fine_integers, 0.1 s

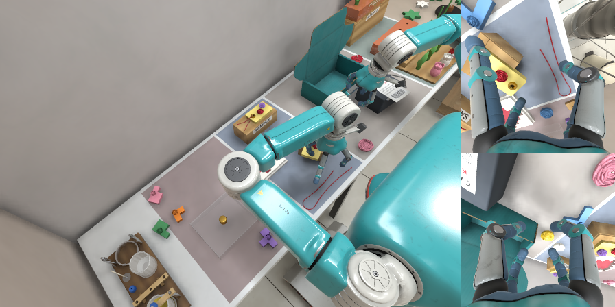R 387 -251 125, 30 2 -96, 26 96 10, 56, tips 0 -35 123, 34 0 123, 0 34 123, -34 0 123. L 309 1 97, 0 0 -100, -94 -34 0, 77, tips 0 50 123, 92 0 112, 0 -40 121, -94 0 110. Base. Camera 110 453 822, 48 -30 -82, -67 -74 -12
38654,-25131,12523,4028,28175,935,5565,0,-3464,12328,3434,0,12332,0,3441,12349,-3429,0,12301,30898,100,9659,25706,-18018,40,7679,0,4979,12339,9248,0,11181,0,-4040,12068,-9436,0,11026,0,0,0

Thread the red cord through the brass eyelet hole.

38648,-25123,12523,4029,28174,931,5579,0,-3473,12326,3446,0,12326,0,3453,12343,-3501,0,12291,30008,748,8632,25139,-18791,28,5906,0,4179,12239,9597,0,10821,0,-2840,11168,-9641,0,10828,0,0,0
